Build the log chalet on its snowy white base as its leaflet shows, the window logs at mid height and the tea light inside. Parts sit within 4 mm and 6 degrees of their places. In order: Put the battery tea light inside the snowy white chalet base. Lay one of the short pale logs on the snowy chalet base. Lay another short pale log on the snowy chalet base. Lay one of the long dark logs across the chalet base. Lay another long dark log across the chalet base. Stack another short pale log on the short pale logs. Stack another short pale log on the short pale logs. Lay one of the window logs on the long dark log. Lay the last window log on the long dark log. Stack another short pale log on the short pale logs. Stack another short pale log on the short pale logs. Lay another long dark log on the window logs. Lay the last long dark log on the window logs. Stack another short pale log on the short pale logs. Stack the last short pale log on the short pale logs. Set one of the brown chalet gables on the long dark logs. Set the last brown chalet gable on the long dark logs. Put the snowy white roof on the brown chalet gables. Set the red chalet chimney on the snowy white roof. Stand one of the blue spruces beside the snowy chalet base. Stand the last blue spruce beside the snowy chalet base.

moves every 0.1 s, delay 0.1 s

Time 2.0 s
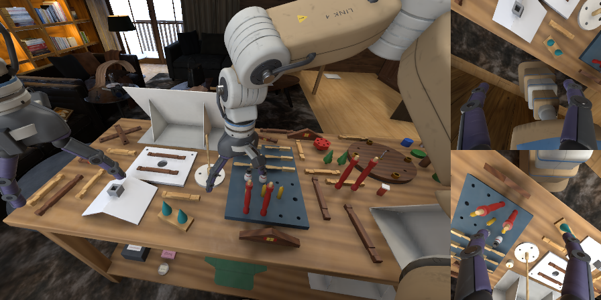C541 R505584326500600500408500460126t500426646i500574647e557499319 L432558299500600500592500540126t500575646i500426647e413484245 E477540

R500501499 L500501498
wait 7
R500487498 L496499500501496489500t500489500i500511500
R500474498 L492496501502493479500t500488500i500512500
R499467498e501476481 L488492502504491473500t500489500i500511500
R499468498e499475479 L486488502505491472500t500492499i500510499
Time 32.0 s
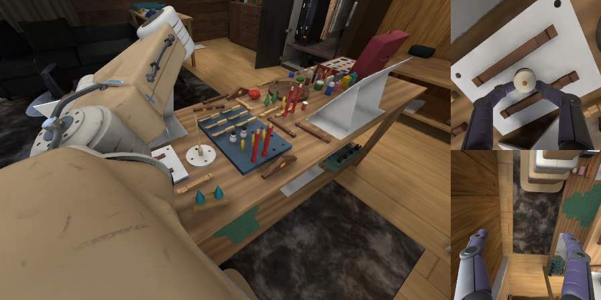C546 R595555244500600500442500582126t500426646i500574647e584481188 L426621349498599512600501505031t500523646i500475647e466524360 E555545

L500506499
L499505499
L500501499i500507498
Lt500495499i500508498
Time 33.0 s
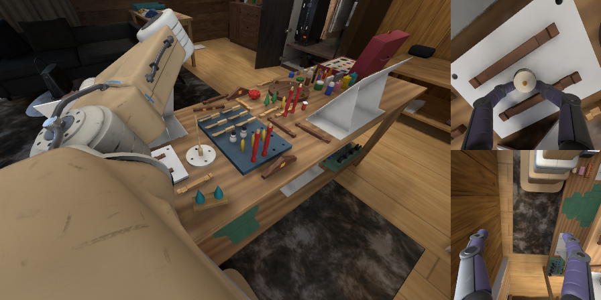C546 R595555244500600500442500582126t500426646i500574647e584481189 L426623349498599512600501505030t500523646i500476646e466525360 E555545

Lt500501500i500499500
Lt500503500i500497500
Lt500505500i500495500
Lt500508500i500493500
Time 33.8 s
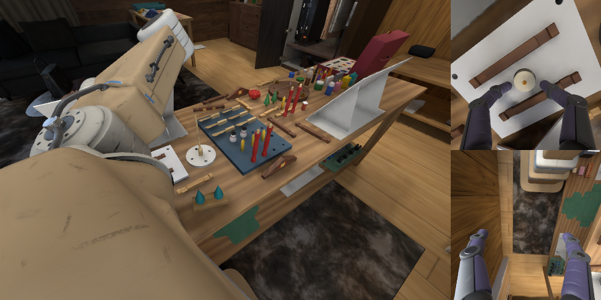C546 R595555244500600500442500582126t500426646i500574647e584481188 L426623349498599512600501505050t500533646i500467647e466525360 E555545

L501490499500499500500t500496500i500506499
L507479500500496500500t500488498i500516497
L515470501499493499500t500498500i500502500
L532471504497486498500t500501501
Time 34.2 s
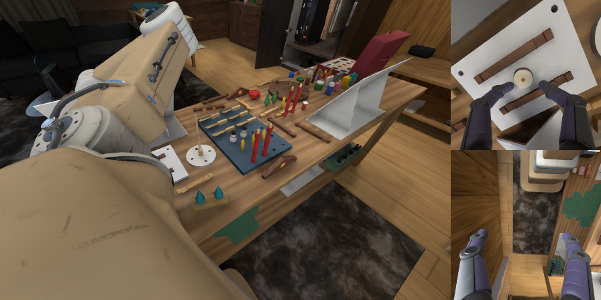C546 R595555244500600500442500582126t500426646i500574647e584481188 L428617350498599512600501508036t500528645i500475645e469522359 E555545

L546480507495478497500
L556490508494473497500
L558497509494473498500
L548500507495477499500
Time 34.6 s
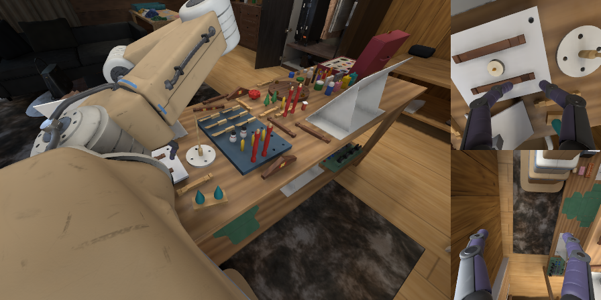C546 R595555244500600500442500582126t500426646i500574647e584481189 L447609353499600505592499538045t500531646i500470646e491515350 E555545

L534501504497483499500
L517501501498491499500
L506501500499497499500
L501501500500499499500
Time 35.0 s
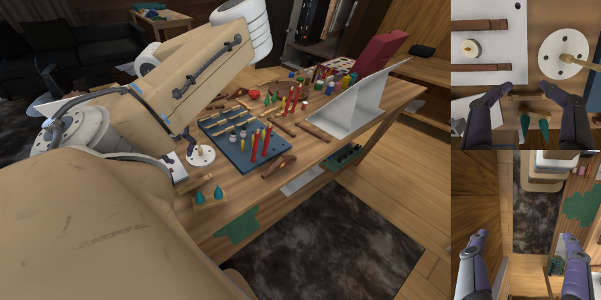C546 R594555244500600500442500582126t500426646i500574647e583481189 L459609355499600500583501556045t500531646i500469646e505516341 E555545

hold
hold
B496500500
B488499500
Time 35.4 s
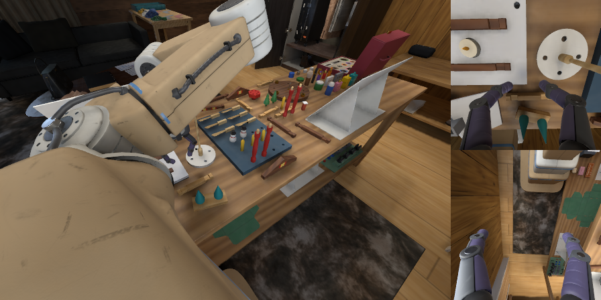C546 R594555244500600500442500582126t500426646i500574647e584481188 L460609355499600500583501556045t500531646i500469646e504516341 E555545

B478497499
B468496499
B458495499
B449495499
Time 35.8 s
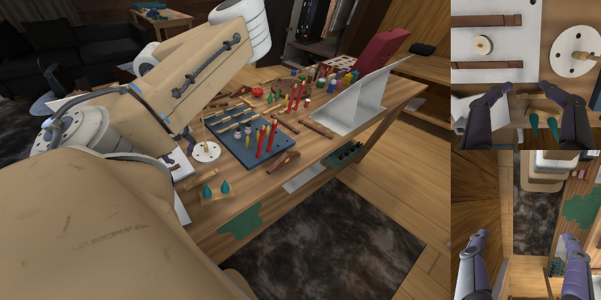C546 R594555244500600500442500582126t500426646i500574647e584480189 L459609355499600500583501556045t500531646i500469646e505516342 E555545

B442494498
B436493498
B432492498
B429492498
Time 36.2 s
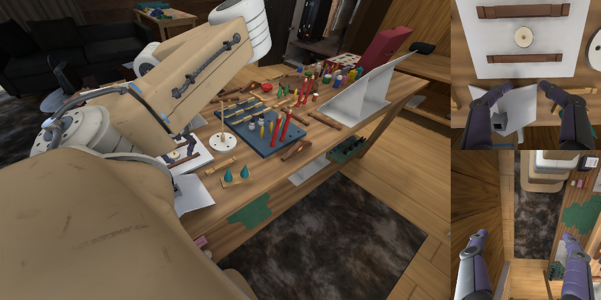C546 R594555244500600500442500582126t500426646i500574647e586481190 L459609355499600500583500556045t500531646i500469646e507516344 E555545

B427492498
B428492499
B430493499
B435493498
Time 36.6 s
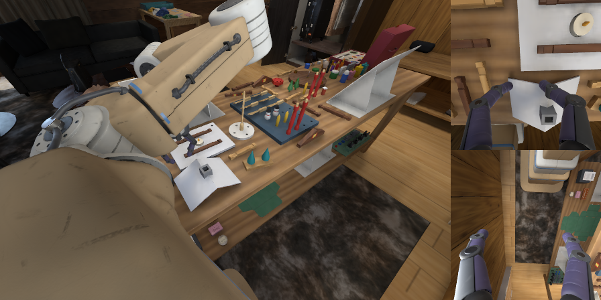C546 R594555244500600500442500582126t500426646i500574647e586481191 L460609355500600500583500556045t500531646i500469646e507516344 E555545

L501501500 B438493498
B445494498
B452495499
B460496499
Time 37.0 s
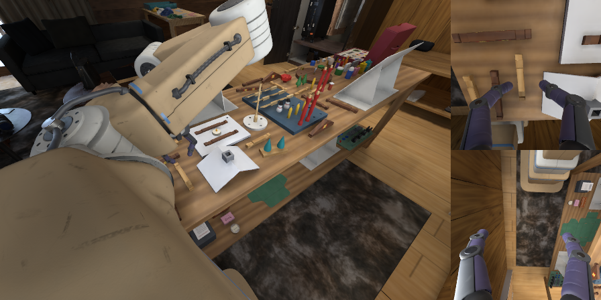C546 R595555244500600500442500582126t500426646i500574647e584481189 L460609355500600500583500556045t500531646i500469646e505516342 E555545

B471497499
B482498499
hold
hold
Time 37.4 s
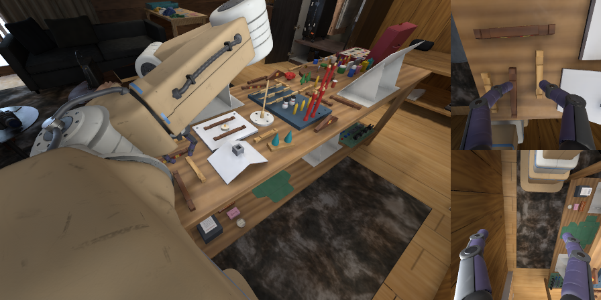C546 R595555245500600500442500582126t500426646i500574647e585481190 L460609356500600500583500556045t500531646i500469646e506516342 E555545

hold
hold
hold
hold
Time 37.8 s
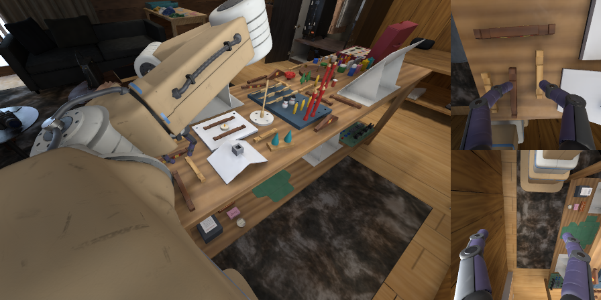C546 R594555244500600500442500582126t500426646i500574647e583481188 L459609355499600500583501556045t500531646i500469646e504516341 E555545

hold
hold
L505504499t500494500i500505500
R499501498 L511507500
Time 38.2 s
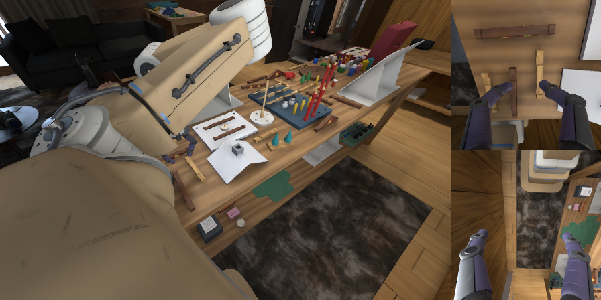C546 R594555244500600500442500582126t500426646i500574647e584481188 L460609355499600500583500556045t500531646i500469646e504516341 E555545

L518511502500499500500
L521515502t500496499i500505500
L516514501t500497499
L509511500t500491497i500512497
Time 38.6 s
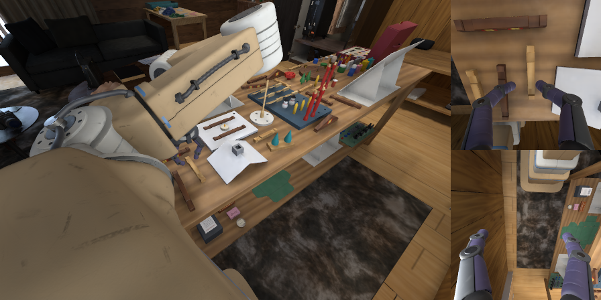C546 R594555244500600500442500582126t500426646i500574647e583481188 L467614356499600499582501557033t500525646i500475646e509519338 E555545

Lt500497499i500504499
Lt500493498i500511497
Lt500504502i500496502
L500501498i500495502
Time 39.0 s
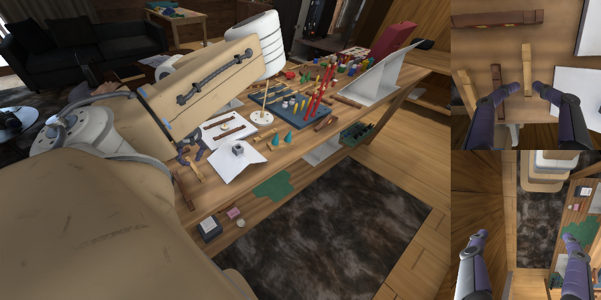C546 R594555244500600500442500582126t500426646i500574647e583481188 L468616356499600500582501557018t500518644i500484644e511522337 E555545

hold
hold
hold
L500506500500499499500
L500513500
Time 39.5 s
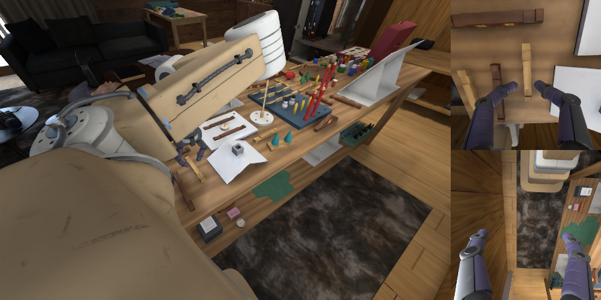C546 R594555244500600500442500582126t500426646i500574647e583481188 L468616356499600500582501557029t500523646i500478647e511522337 E555545

L500521500
L500523501
L501519500
L500513499
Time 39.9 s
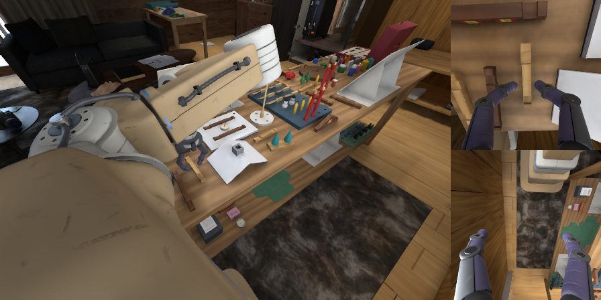C546 R594555244500600500442500582126t500426646i500574647e583481188 L469623357500600499582500558029t500523646i500478647e510528340 E555545

hold
hold
hold
L500501499t500495500i500505500
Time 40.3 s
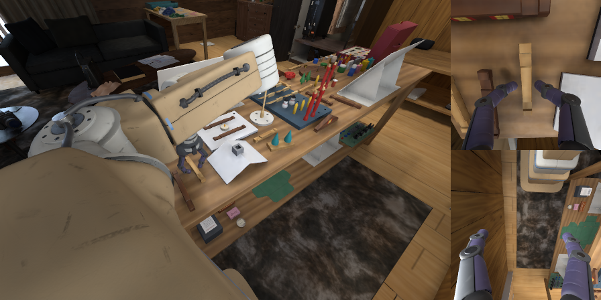C546 R594555244500600500442500582126t500426646i500574647e583481188 L469626357500600500582500558029t500523646i500478647e510530340 E555545

hold
Lt500495500i500505500
Lt500495500i500505500
Lt500497500i500503500
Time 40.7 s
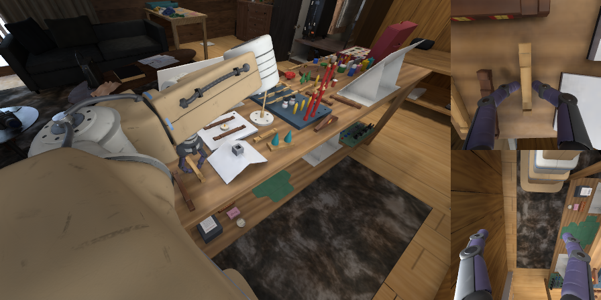C546 R594555244500600500442500582126t500426646i500574647e583481188 L469626357500600500582500558019t500518646i500482647e510530340 E555545

Lt500493497i500510496
Lt500486494i500521491
Lt500482492i500527487
L500498499i500525488
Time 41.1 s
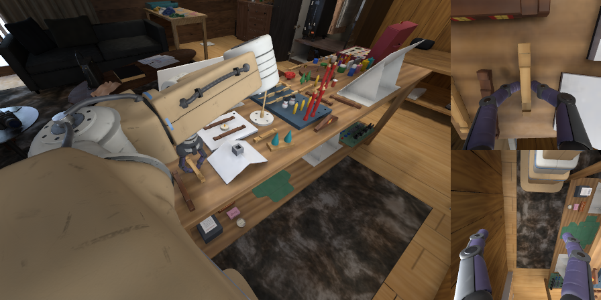C546 R594555244500600500442500582126t500426646i500574647e583481188 L469626357500600500582500558013t500515645i500485646e510530340 E555545

L500494499i500525488
L501486503i500524489
L503477510t500484493i500523489
L506471521
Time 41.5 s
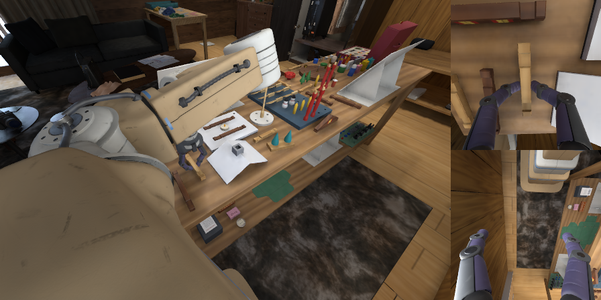C546 R594555244500600500442500582126t500426646i500574647e583481188 L469624357500600500582500558012t500514645i500486646e510528340 E555545

L509469531t500485493
L512473541500501500500i500522490
L515481549501501500500
L516491553
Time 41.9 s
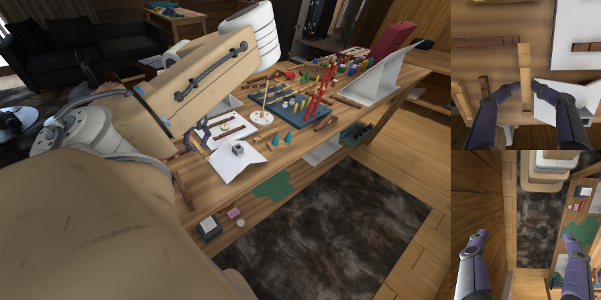C546 R594555244500600500442500582126t500426646i500574647e583481188 L473611372500600500582500557012t500514645i500486646e508519339 E555545

L517496556501501500500e475497520
L516501555e469501524
L516507552
L513513544
